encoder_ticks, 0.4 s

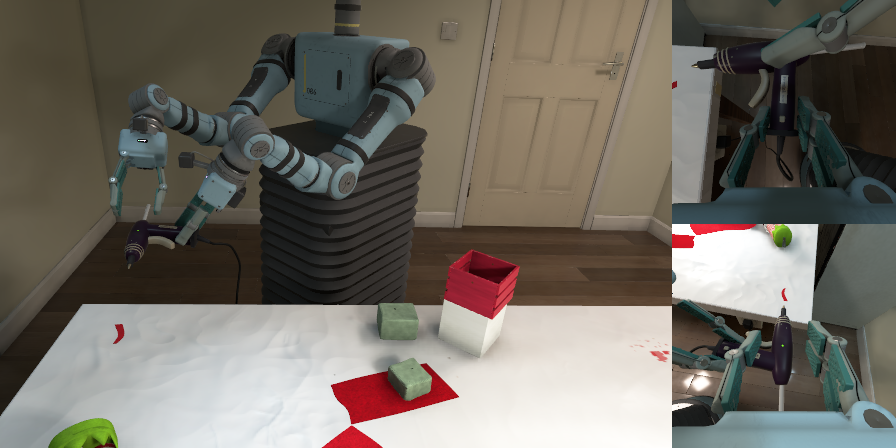R joints 51 -14 69 21 -81 135, 611 17 137, 50 57 -66, 80 -58 10, 58. L joints 42 -6 84 -158 100 -32, 546 69 82, 35 -46 -81, -71 -70 9, 34. Torso joints 235. Camera 987 814 485, -69 -59 -42, -66 75 5
2624,1888,2828,2286,1123,3588,58,2522,1978,3000,249,3189,1688,34,235

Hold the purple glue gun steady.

2636,1891,2674,2334,1264,3557,58,2520,1978,3004,251,3189,1689,18,235
